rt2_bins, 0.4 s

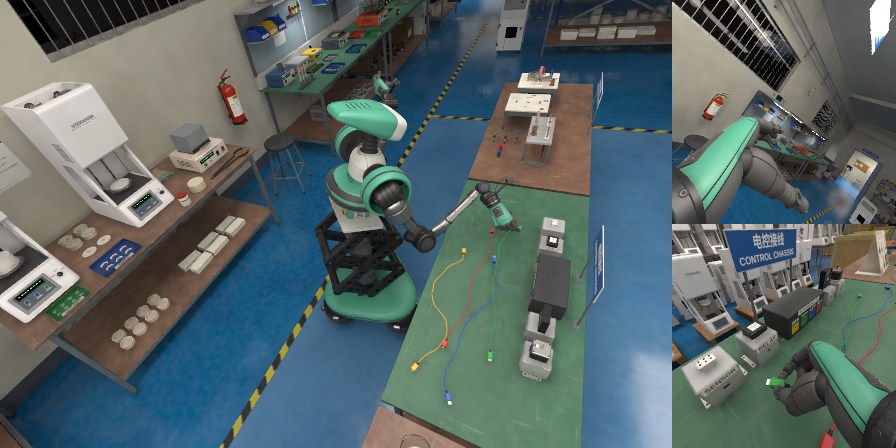R 589 -349 66, 59 -20 -78, -34 -94 -1, 1, tips 16 36 122, 16 59 124, 7 45 63, -10 42 56, -22 42 51. L 382 528 465, 70 71 -7, 64 -66 -39, 96, tips 15 12 123, 21 -106 124, 4 -106 125, -13 -107 122, -28 -104 102. Base. Camera -225 -1179 1170, 7 73 -68, 95 -25 -18

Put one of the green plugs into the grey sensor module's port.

0 172 142 116 130 133 50 255 128 128 128 128 128 128 128 128 128 128 128 128 128 128 128 128 128 128 128 128 128 0 128 128 128 128 128 128 128 128 128 128 128 128 128 128 128 128 128 128
